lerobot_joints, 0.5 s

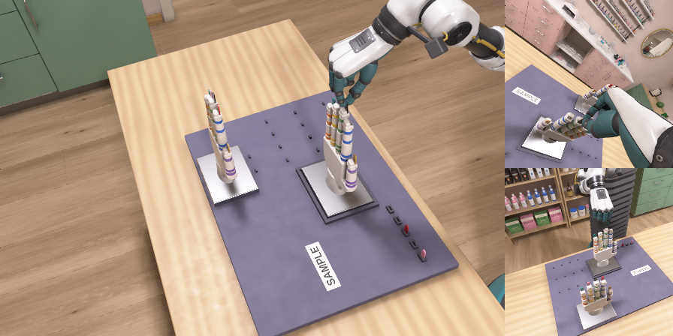R joints 36 33 94 19 -90 12, 559 -456 1135, 7 -8 -99, 96 -27 9, 0, tips 15 43 124, 17 54 125, 7 45 63, -10 43 56, -22 42 51. Torso joints 451. Base. Camera 1007 100 1783, -26 -60 -76, -87 49 -9
{"j1.pos": 36.3, "j2.pos": 32.6, "j3.pos": 94.0, "j4.pos": 19.5, "j5.pos": -89.8, "j6.pos": 12.0, "grip.pos": 0, "thumb_x.pos": 15.4, "thumb_y.pos": 42.8, "thumb_z.pos": 123.8, "index_x.pos": 16.6, "index_y.pos": 53.5, "index_z.pos": 125.2, "middle_x.pos": 6.7, "middle_y.pos": 45.3, "middle_z.pos": 63.0, "ring_x.pos": -10.1, "ring_y.pos": 43.3, "ring_z.pos": 55.8, "little_x.pos": -21.9, "little_y.pos": 41.7, "little_z.pos": 51.1, "t1.pos": 450.8, "forward.pos": 0.0, "left.pos": 0.0, "turn_left.pos": 0.0}

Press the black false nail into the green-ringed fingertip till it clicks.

{"j1.pos": 34.3, "j2.pos": 32.4, "j3.pos": 93.5, "j4.pos": 19.5, "j5.pos": -87.8, "j6.pos": 12.3, "grip.pos": 0, "thumb_x.pos": 21.5, "thumb_y.pos": 67.3, "thumb_z.pos": 112.3, "index_x.pos": 21.4, "index_y.pos": 28.7, "index_z.pos": 112.3, "middle_x.pos": 6.6, "middle_y.pos": 44.5, "middle_z.pos": 62.7, "ring_x.pos": -10.4, "ring_y.pos": 42.7, "ring_z.pos": 55.9, "little_x.pos": -21.2, "little_y.pos": 40.9, "little_z.pos": 51.3, "t1.pos": 450.5, "forward.pos": 0.1, "left.pos": -0.2, "turn_left.pos": 0.0}
